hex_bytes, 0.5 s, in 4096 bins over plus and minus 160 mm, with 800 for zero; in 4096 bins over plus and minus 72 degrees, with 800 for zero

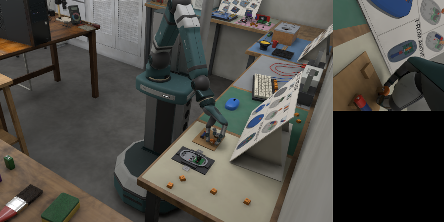R 247 696 897, -20 86 -48, 84 -10 -54, 11, tips 15 27 125, 15 63 126, 7 43 74. Base. Camera 720, 5 54 84, 100 -8 0

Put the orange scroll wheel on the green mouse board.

79781276C800800800FFF80B8567E78197B67E58018027C3800800800
